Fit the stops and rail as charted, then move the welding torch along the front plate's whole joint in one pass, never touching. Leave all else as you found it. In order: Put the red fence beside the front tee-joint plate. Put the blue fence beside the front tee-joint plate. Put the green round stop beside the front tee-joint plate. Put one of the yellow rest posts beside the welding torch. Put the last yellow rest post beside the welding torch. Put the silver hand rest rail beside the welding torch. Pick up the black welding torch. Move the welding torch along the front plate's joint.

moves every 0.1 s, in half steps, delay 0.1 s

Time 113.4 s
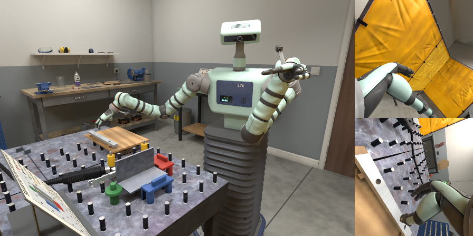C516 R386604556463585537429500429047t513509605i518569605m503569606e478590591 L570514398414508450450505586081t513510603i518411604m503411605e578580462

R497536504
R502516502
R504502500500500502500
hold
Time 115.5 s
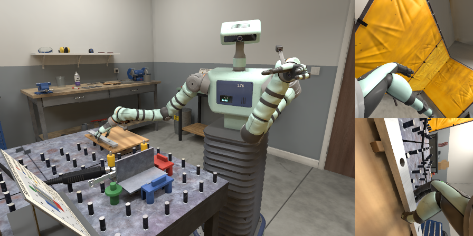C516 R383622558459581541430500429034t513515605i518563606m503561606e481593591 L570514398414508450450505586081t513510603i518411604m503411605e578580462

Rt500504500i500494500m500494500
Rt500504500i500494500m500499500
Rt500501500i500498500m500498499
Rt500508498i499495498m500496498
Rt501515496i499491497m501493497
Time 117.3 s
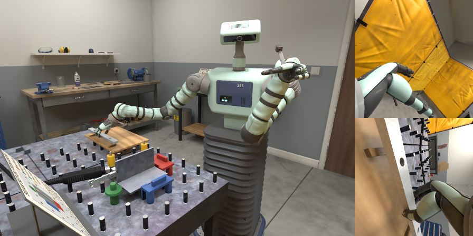C516 R384616557457581539432500426025t513520604i518557605m503557606e480592592 L570514398414508450450505586081t513510603i518411604m503411605e578580462

R544476462500468500500
R545480458500464500500
R545482458500464500500e510496519
R547484458498464500500
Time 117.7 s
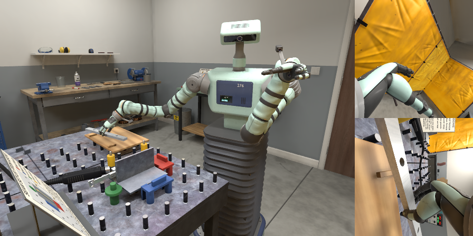C516 R393611548449581528452500412025t513520604i518557605m503557606e482590598 L570513398414508450450505586081t513510603i518411604m503411605e578580462

R547482458498464500500
R546482460500464500500
R546482460500464498500
R547482458500464498500
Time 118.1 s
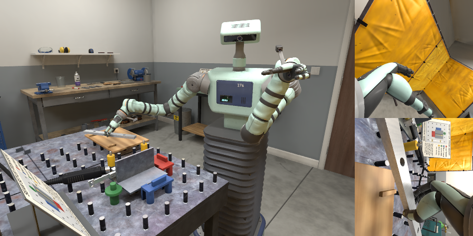C516 R403608538443581512480500402025t514520604i518557605m503557606e483588603 L570514398414508450450505586081t513510603i518411604m503411605e578580462

R547482458498464500500
R546482460498464500500e494492503
R545482458500462500500
R545482458500462500500
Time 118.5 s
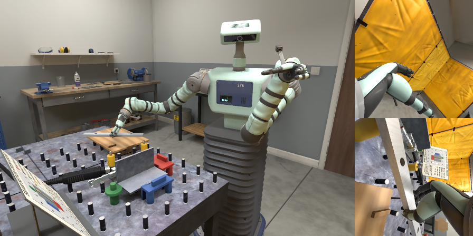C516 R412606529442581498504500400025t514520604i518557605m503557606e483586605 L570513398414508450450505586081t513510603i518411604m503411605e578580462

R545482458500464498500
R545482458500464498500
R543482459498464500500
R544482460498464500500e484496484
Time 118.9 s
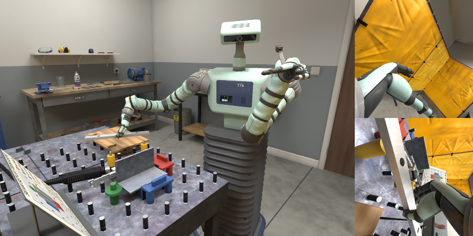C516 R421603519445581482531500405025t514520604i518557605m503557606e480583604 L570514398414508450450505586081t513510603i518411604m503411605e578580462

R545482458500464500500
R545480458500464500500
R543480459498464500500
R542482461498464498500
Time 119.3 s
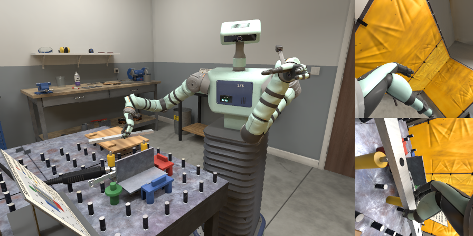C516 R430600510451581468555500416025t514520604i518557605m503557606e476581601 L570514398414508450450505586081t513510603i518411604m503411605e578580462

R534490468500470498500
R525502477500478500500
R515506488500486500500
R508500497
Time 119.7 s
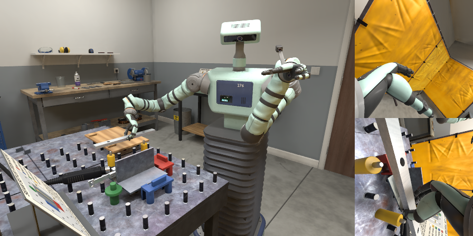C516 R436601503459581459571500429025t514520604i518557605m503557606e472580596 L570514398414508450450505586081t513510603i518411604m503411605e578580462

hold
hold
hold
R504508500498498500500
R504522500
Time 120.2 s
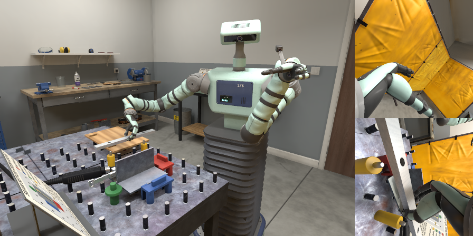C516 R437601503459581459571500430025t514520604i518557605m503557606e472580596 L570513398414508450450505586081t513510603i518411604m503411605e578580462

R504524502500498500500
R504522502500498500500
R504516502
R504512502
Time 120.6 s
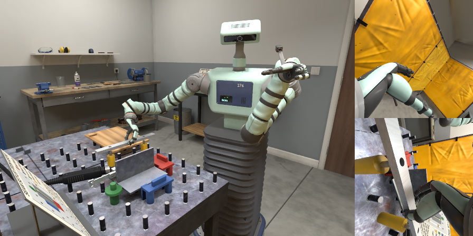C516 R437607503460581457573499431025t514520604i518557605m503557606e474584595 L570514398414508450450505586081t513510603i518411604m503411605e578580462

R504510502500500500500
R504508502e507514491
R502502502e505510493
Rt499518495i499487496
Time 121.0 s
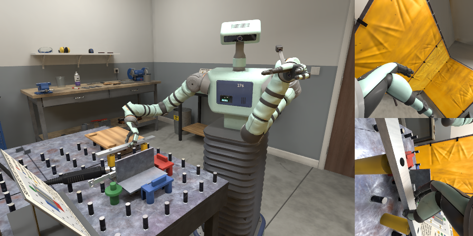C516 R437610503461581457573499431025t514520604i518557605m503557606e476586595 L570514398414508450450505586081t513510603i518411604m503411605e578580462

R504494502
hold
hold
hold
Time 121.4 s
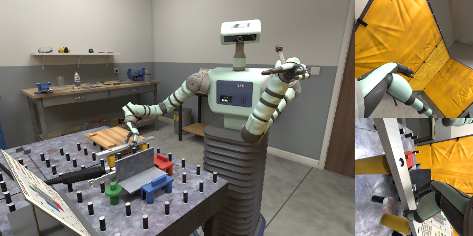C516 R437611503461581457573499431025t513520604i518557605m503557606e476586594 L570514398414508450450505586081t513510603i518411604m503411605e578580462

R502500500
R502506500500500498500
R502508502
R504508502500502498500
hold
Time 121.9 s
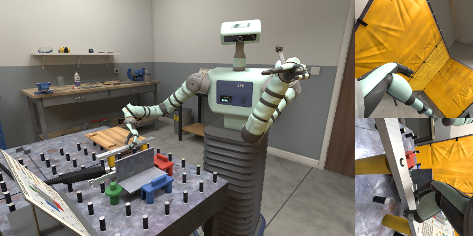C516 R437613503462582457572498431025t513520604i518557605m503557606e477588594 L570514398414508450450505586081t513510603i518411604m503411605e578580462

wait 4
R502498500t501509498i500494498m500496498
Rt500499500i500499500m500499500
R502496502i500501500m500501500
Rt500499500i500502500m500502500
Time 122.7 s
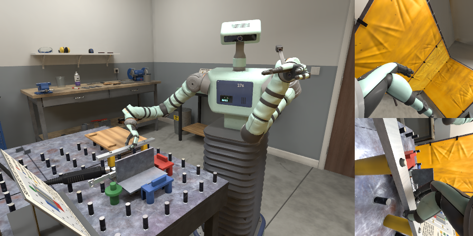C516 R437614503462582457572498431027t512518604i518557605m503558606e477588594 L570514398414508450450505586081t513510603i518411604m503411605e578580462

Rt500499500i500502500m500503500
Rt500498500i500503500m500503500
Rt500492500i500509500m500509500
Rt500487500i500513500m500513500
Ri500513500m500513499
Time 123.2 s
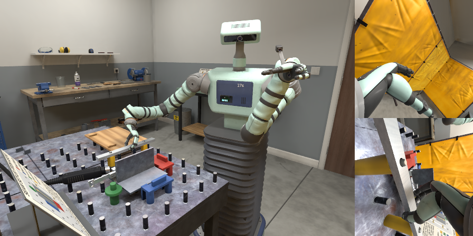C516 R437614503462582457572498431043t512511604i518567606m503567606e477588594 L570514398414508450450505586081t513510603i518411604m503411605e578580462

Rm500508499
hold
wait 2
R502496500
hold
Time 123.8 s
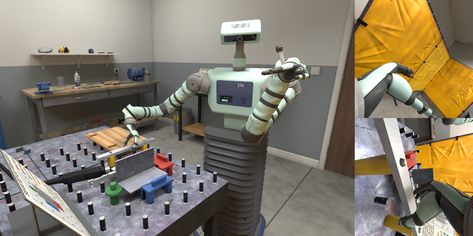C516 R437614503462582457572498431058t512504604i518575606m503575605e477588594 L570514398414508450450505586081t513510603i518411604m503411605e578580462

hold
R502482502
R502458502
R500434504500502500500
R497414510502506498500
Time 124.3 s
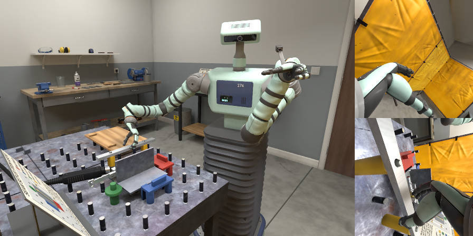C516 R437608503462582458572498430058t512504604i518575606m503575605e474583595 L570514398414508450450505586081t513510603i518411604m503411605e578580462

R491416523501514494500
R481440543503524488500
R474466553502530484500
R472486556502532484500e512488531
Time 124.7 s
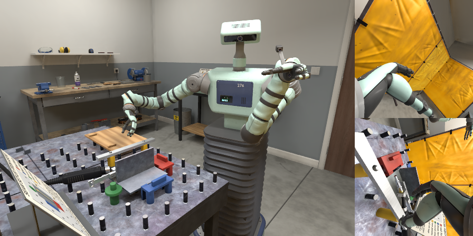C516 R434594508461585463564495423058t512504604i518575606m503575605e471575600 L570514398414508450450505586081t513510603i518411604m503411605e578580462

R472498556504534485500
R472502554504534485500
R472502554504534485500
R472504556504534485500
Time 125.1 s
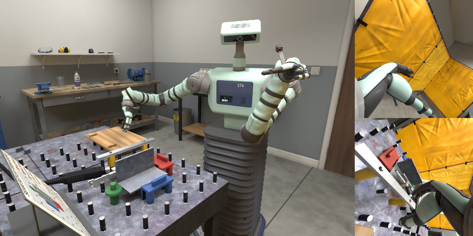C516 R428594521464590474542491410058t512504604i518575606m503575605e474573608 L570513398414508450450505586081t513510603i518411604m503411605e578580462

R470504556502534486500
R470504556502532486500
R472504556504532485500
R472504556504534485500
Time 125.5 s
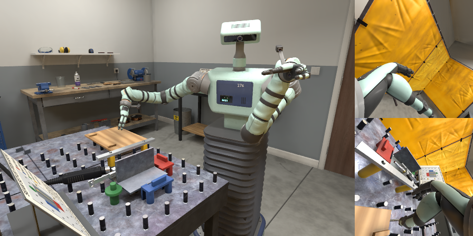C516 R421596534470594485516489402058t512504604i518575606m503575605e477570613 L570514398414508450450505586081t513510603i518411604m503411605e578580462

R470504556504534485500
R472502556504532485500
R472502556504534485500
R471504558504534485500e501488508
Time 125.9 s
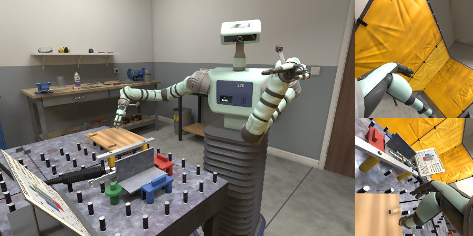C516 R414597548480598495487492401058t512504604i518575606m503575605e479565618 L570514398414508450450505586081t513510603i518411604m503411605e578580462

R471504558504534483500e499486506
R470504556504532485500e497484504
R470504556504532485500
R472504556504534485500
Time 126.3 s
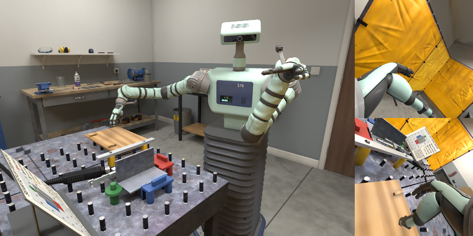C516 R408599559491600500465497406058t512504604i518575606m503575605e479563619 L570513398414508450450505586081t513510603i518411604m503411605e578580462

R472502556504534485500
R472502556504532485500
R475502547505528487500
R482502536503520492500
